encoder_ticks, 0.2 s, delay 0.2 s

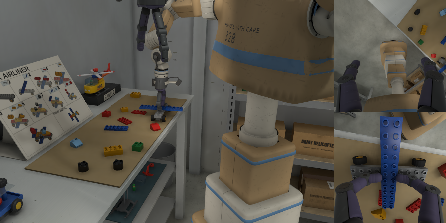R joints 78 88 -120 128 -54 -25 68, 167 -441 842, 1 0 -100, 58 82 1, 26, tips 0 -24 129, 0 19 130. L joints 143 -13 -133 71 -51 65 -92, 407 45 1195, 0 0 -100, 0 -100 0, 126, tips 0 75 146, 0 -74 147. Torso joints 567. Base. Camera 684 723 1326, -40 -84 -36, -91 42 0
2941,3047,680,3506,1432,1760,2817,26,0,-24,129,0,19,130,3672,1896,535,2853,1472,2789,997,126,0,75,146,0,-74,147,567,0,0,2048

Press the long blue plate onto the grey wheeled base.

2953,3061,694,3525,1401,1766,2830,35,0,-26,129,0,25,130,3672,1897,536,2855,1472,2788,997,126,0,75,146,0,-74,147,567,0,0,2048
